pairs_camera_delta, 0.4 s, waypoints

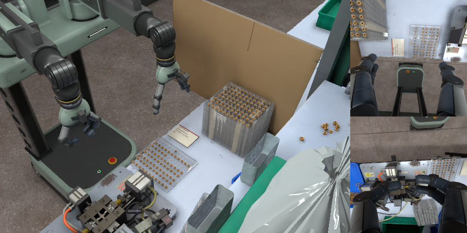R -276 66 1017, 1 70 71, 65 -54 53, 26, tips 0 -22 129, 12 21 131, -12 21 130. L -13 -61 1162, 9 74 67, -66 55 -51, 126, tips 0 75 145, 12 -74 147, -12 -74 147. Camera 1034, -1 -71 -71

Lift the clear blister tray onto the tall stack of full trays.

R: position x=-5 y=+1 z=-3 rotation rx=-0.1 ry=-0.2 rz=+0.2 grip=+1 thumb thumb_x=+0 thumb_y=+1 thumb_z=+0 index index_x=+0 index_y=+0 index_z=+0 middle middle_x=+0 middle_y=+0 middle_z=+0 | L: position x=-18 y=+105 z=+33 rotation rx=+0.1 ry=-0.4 rz=+0.3
